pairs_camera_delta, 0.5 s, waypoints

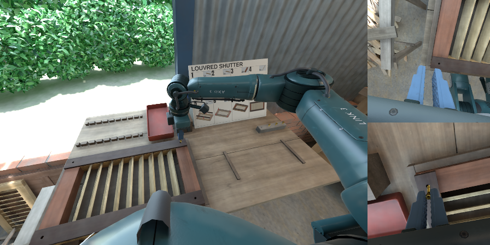R -14 51 535, 0 74 68, 23 66 -72, 8. L -415 151 258, 1 73 68, 99 -11 10, 13. Base. Head -9 43. Camera 492, 0 -73 -68

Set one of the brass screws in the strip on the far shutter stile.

R: position x=-2 y=+2 z=+3 rotation rx=+1.6 ry=-1.1 rz=+1.1 grip=-8 | L: position x=+0 y=+0 z=+0 | base forward=+0 left=+0 turn_left=+0.0
